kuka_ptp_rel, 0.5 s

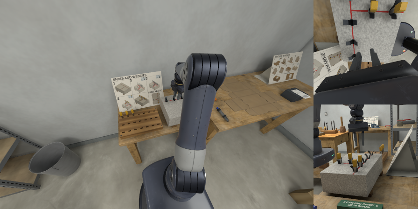R joints 20 35 76 0 68 52, 520 -164 170, 0 0 -100, -95 -31 0, 28. Torso joints 494. Base. Camera 17 131 699, 65 -18 -74, -27 -96 0

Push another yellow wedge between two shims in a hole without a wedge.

PTP_REL {A1 -16.20, A2 -0.14, A3 2.10, A4 0.30, A5 -2.04, A6 -11.40}
